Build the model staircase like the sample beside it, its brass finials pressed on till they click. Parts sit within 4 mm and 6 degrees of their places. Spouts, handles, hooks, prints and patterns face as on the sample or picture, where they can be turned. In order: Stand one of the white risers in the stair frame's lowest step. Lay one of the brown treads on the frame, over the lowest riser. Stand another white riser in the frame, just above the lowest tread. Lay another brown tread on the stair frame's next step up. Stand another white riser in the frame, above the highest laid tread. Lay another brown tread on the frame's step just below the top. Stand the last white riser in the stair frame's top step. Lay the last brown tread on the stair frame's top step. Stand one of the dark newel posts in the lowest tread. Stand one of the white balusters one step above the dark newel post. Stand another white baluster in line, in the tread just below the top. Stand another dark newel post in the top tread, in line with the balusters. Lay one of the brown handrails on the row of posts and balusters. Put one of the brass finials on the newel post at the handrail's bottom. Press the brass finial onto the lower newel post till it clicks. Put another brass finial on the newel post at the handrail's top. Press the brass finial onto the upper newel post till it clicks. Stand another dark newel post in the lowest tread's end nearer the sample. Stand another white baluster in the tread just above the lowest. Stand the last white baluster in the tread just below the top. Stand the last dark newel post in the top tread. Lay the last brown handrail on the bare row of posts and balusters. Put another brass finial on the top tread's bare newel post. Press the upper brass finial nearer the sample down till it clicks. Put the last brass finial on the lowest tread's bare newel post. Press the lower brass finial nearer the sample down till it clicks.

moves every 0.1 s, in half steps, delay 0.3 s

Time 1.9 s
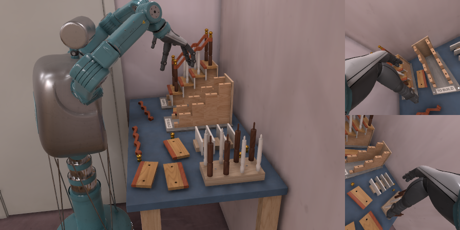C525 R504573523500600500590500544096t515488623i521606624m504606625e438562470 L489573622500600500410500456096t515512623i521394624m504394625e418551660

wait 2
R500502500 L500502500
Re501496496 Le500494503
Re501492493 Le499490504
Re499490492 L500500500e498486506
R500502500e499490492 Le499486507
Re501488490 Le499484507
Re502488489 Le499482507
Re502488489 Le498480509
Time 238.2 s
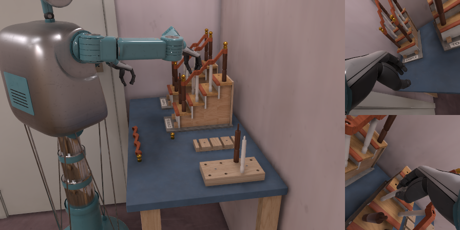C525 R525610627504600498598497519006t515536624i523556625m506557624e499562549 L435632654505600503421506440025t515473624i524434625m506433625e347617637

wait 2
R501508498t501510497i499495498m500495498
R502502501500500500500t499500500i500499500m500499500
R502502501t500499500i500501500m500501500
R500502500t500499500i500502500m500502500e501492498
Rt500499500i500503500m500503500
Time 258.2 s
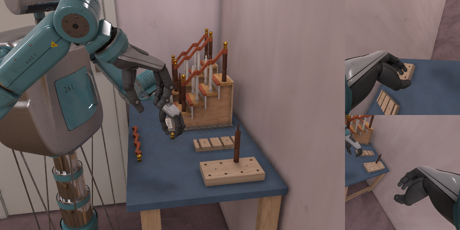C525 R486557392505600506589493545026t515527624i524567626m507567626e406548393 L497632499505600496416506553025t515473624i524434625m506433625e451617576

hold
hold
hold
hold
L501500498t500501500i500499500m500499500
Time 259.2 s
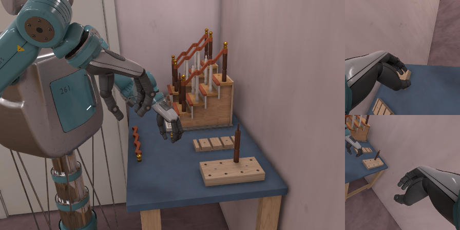C525 R479557386505600505591493541026t515527624i524567626m507567626e399548390 L495632492504600496419506558027t515474624i524433625m507432625e453617571

L592474516500488497500
L599466514501484498500
L602462514501480498500
L601458511502480501500
L601460511502480501500
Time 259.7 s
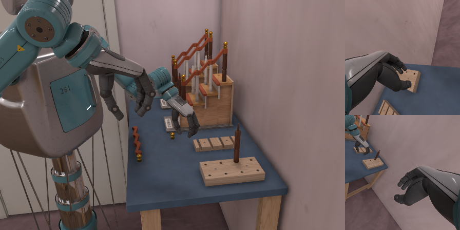C525 R479557386505600505591493541026t515527624i524567626m507567626e399548390 L512628495505600496416506554032t515476624i524430625m507429625e460611570

L606466515502482504500
L606476521502484504500
L601492529502488504500
L590508533500492503500
L570526529502494501500
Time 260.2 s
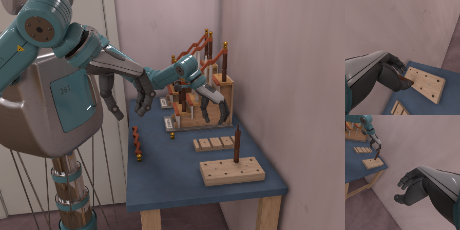C525 R479557386505600505591493541026t515527624i524567626m507567626e399548390 L539618499503600499408503539032t515477624i524430625m507429625e472597560

L545538521500498500500
L522536511
L509526505
L502514501
L500506500
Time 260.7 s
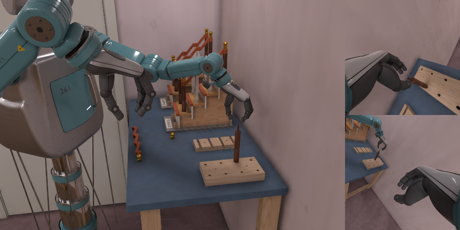C525 R479557386505600505591493541026t515527624i524567626m507567626e399548390 L560621506499600500405499532032t515477624i524430625m507429625e478583554

hold
hold
hold
L499508502
L499518502
L500530500501500498500
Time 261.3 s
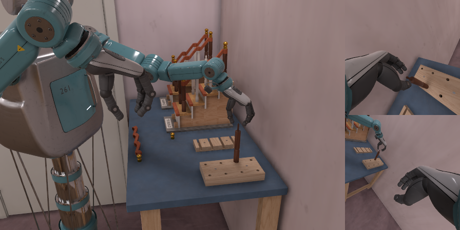C525 R479557386505600505591493541026t515527624i524567626m507567626e399548390 L561624506500600500405500532032t515477624i524430625m507429625e478583554

L500538500
L500544500
L500546500t500498500i500502500m500503500
L498536499t500495500i500505500m500505500
L498522499m500505500
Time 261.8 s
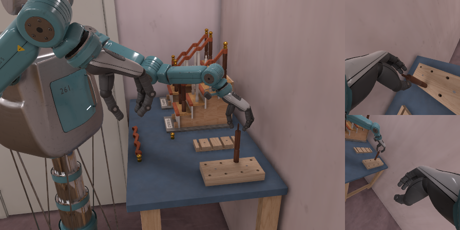C525 R479557386505600505591493541026t515527624i524567626m507567626e399548390 L561631507501600500405501532032t515477624i524430625m507429625e477585554

L500510500t500496500i500505500m500505500
Lt500496500i500505500m500505500
Li500505500m500505500
Lt500497500i500505500m500506500
Lt500501500i500505500m500501500
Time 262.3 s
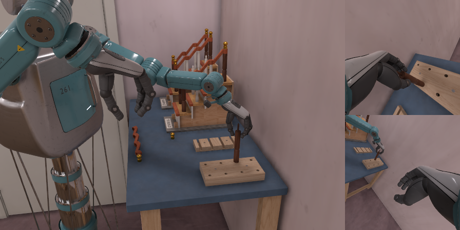C525 R479557386505600505591493541026t515527624i524567626m507567626e399548390 L561638506501600500405501532021t515472624i524435625m507435626e476587552

Lt500499500i500501500m500502499
Lt501492498i499502499m500503498
Lt502485496i499504498m499506497
Lt501487497
Lt501488497i499505498
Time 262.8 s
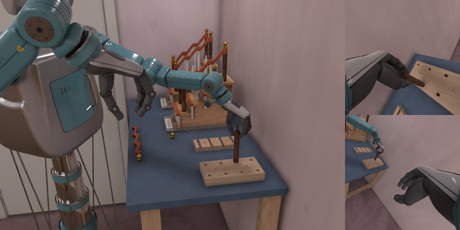C525 R479557386505600505591493541026t515527624i524567626m507567626e399548390 L561638506501600500405501532018t515472625i524440626m507439626e476587552

L500498500i499506498m500506498
L500490500
L500480500
L500464500
L500452500
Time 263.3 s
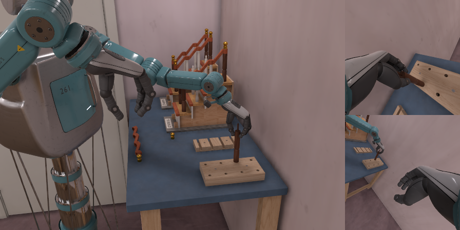C525 R479557386505600505591493541026t515527624i524567626m507567626e399548390 L561638506501600500405501532015t515469624i524440625m506439625e476587552

L500454503
L499462507
L499460523
L497452540
L494440559499498502500
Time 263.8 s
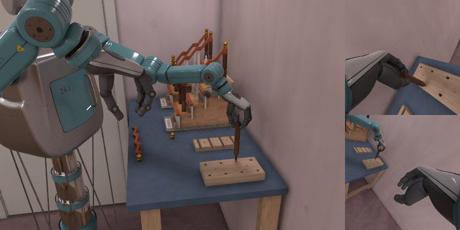C525 R479557386505600505591493541026t515527624i524567626m507567626e399548390 L561628507501600500405501532015t515469624i524440625m506439625e477586554

L491430572497494503500t501488496e507500562
L490424579496490502500t501487496m500507497
L489420580496486502500t501485496i499507498
L488418582496482505500m500508497
L488418582496480505500
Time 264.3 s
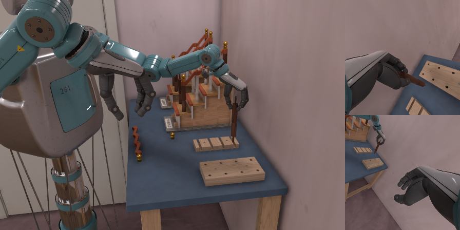C525 R479557386505600505591493541026t515527624i524567626m507567626e399548390 L559613521500600499404501530014t515469624i524440625m506439625e478587565

L486418580496478505500t501485495
L485418579496476505500
L483416578496476505500
L483416578496476505500
L480416578496476505500
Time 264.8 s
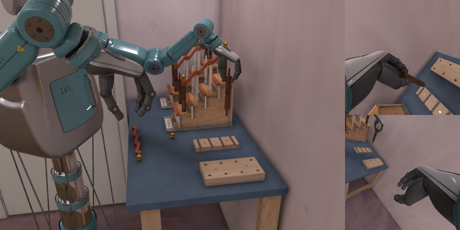C525 R479557386505600505591493541026t515527624i524567626m507567626e399548390 L555591542498600495401499512014t515469624i524440625m507439626e480583578

L480418578499476504500
L480418578499476504500
L479420580500474503500
L479420580503474503500e499436541
L482422582503476503500e490422560
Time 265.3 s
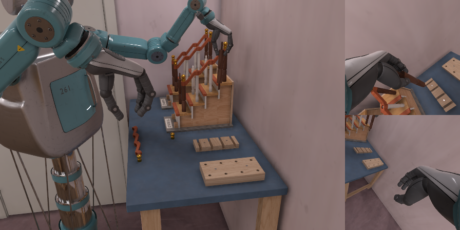C525 R479557386505600505591493541026t515527624i524567626m507567626e399548390 L550569563497600491401496490014t515469624i524440625m507439626e482572586

L487426589503476503500e482418564
L491434593504474501500e478428553
Re501500498 L500442598504474501500e483438532
L509454600504474498500e487448518
L522468603504474498500e488454508
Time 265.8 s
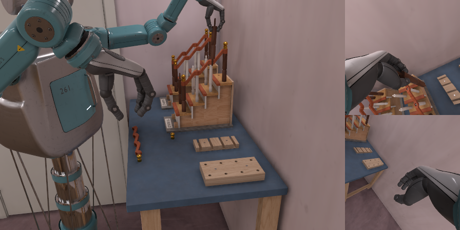C525 R479557386505600505591493541026t515527624i524567626m507567626e399548390 L546548585496600492406494467014t515469624i524440625m507439626e481554599

L530486606507474498500
L537508601507476498500
L540536595507478498500
L537566577507482498500
L533590557508486497500
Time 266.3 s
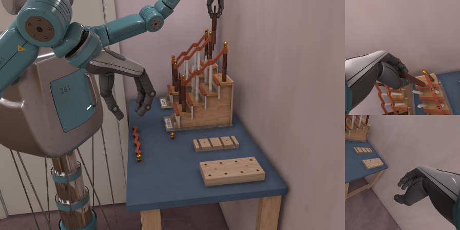C525 R479557386505600505591493541026t515527624i524567626m507567626e399548390 L550540612498600495416496446014t515469624i524440625m507439626e477540603

L524604539505490497500
L514604523504494498500
L506592511
L502574504
L502550501
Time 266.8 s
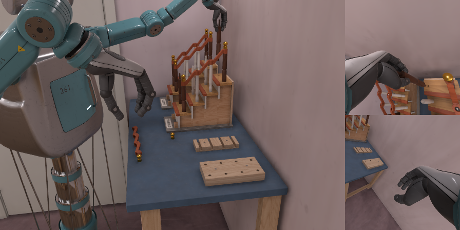C525 R479557386505600505591493541026t515527624i524567626m507567626e399548390 L558560629500600499424500434014t515469624i524440625m507439626e477545606

L501532498
L500516500
hold
hold
hold
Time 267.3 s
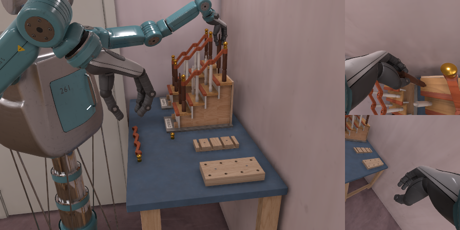C525 R479557386505600505591493541026t515527624i524567626m507567626e399548390 L559575630500600500425500434014t515469624i524440625m507439626e474558611

hold
L503502503
L506506505
L506512505
L503516503
L500516500
L500512500
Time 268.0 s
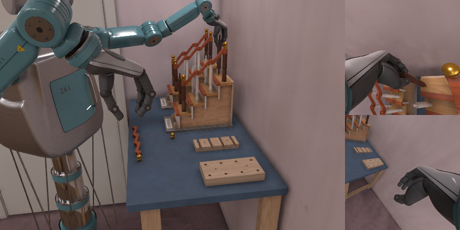C525 R479557386505600505591493541026t515527624i524567626m507567626e399548390 L559576631500600500425500434014t515469624i524440625m507439626e474558611

hold
hold
L500502500
hold
Lt502483495i498509497m499510496
L498506496501500498500t503478492i497512496m499512495
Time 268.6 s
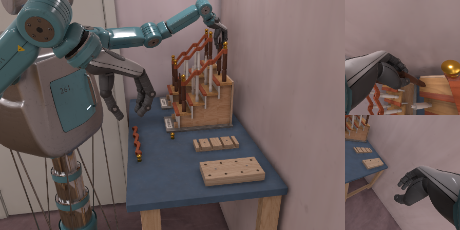C525 R479557386505600505591493541026t515527624i524567626m507567626e399548390 L560579631500600500425500434014t515469624i524440625m507439626e474559611

L497512492504500498500t503477491m499513494e487512515
L495518493504500498500t503476491i497512495
L498522496504500498500
L501522498i498513495
L500524500500500503500
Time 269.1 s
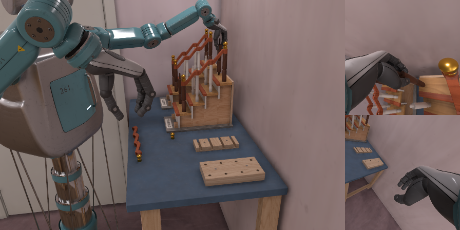C525 R479557386505600505591493541026t515527624i524567626m507567626e399548390 L559581630501600502425502434013t515468624i524441625m506440626e473561613

L500522500
L500520500
hold
L502520501
hold
